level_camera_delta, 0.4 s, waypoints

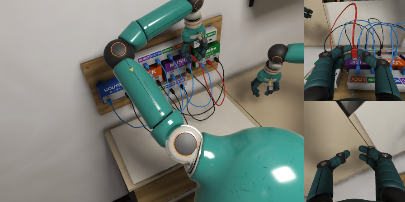R 401 833 818, -1 99 15, -98 -3 18, 21, tips 0 -20 145, 12 19 147, -12 19 147. L 100 612 821, 4 100 5, -94 6 -35, 11, tips 0 15 145, 12 -14 146, -12 -13 146. Base. Camera 980, -8 71 70, 99 11 0

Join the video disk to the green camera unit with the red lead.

R500500500500500500501t500500500i500500500m500500500 L600513566500499500489t500484493i500512495m500511496 B500500500
